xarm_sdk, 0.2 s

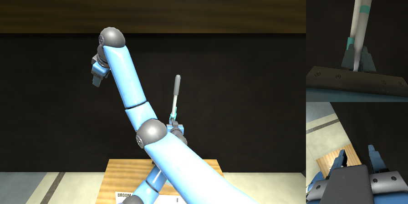R 628 242 1000, 41 51 -75, 90 -32 28, 54. L 693 -126 663, 95 0 -31, 0 100 1, 17. Base. Head 0 34. Camera 120 0 1221, 82 0 -57, 0 -100 0
right.set_servo_cartesian([627.9, 241.9, 999.5, 159.5, -36.5, 83.1])
right.set_gripper_position(492)
left.set_servo_cartesian([693.0, -126.2, 663.2, 178.9, 72.0, 178.9])
left.set_gripper_position(158)
base.move(0.0, 0.0, 0.0)
head.move(0.1, 34.4)

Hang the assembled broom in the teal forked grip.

right.set_servo_cartesian([627.3, 242.1, 999.8, 159.4, -36.5, 83.1])
left.set_servo_cartesian([692.2, -126.3, 660.8, 179.0, 72.1, 178.9])
left.set_gripper_position(4)
base.move(0.0, -0.1, 0.0)
head.move(0.3, 34.5)
